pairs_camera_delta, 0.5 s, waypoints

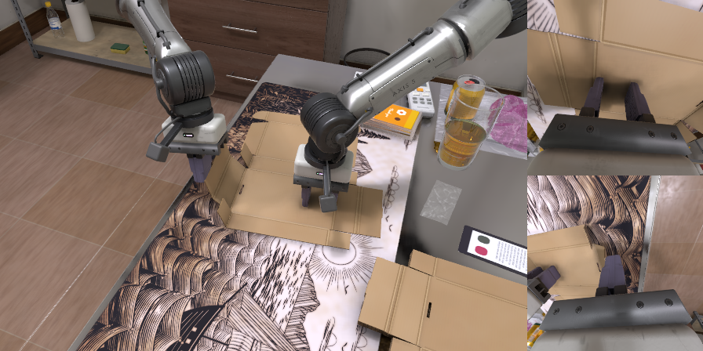R -108 -7 767, 8 84 54, -97 -7 25, 0. L 104 41 801, 1 72 70, -97 -15 17, 36. Base. Camera 605, 0 -72 -70

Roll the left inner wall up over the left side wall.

R: position x=+55 y=+0 z=-16 rotation rx=+0.0 ry=+0.3 rz=-0.2 grip=+1 | L: position x=+1 y=+4 z=+7 rotation rx=+0.1 ry=+0.0 rz=+0.0 | base forward=+0 left=+0 turn_left=+0.0
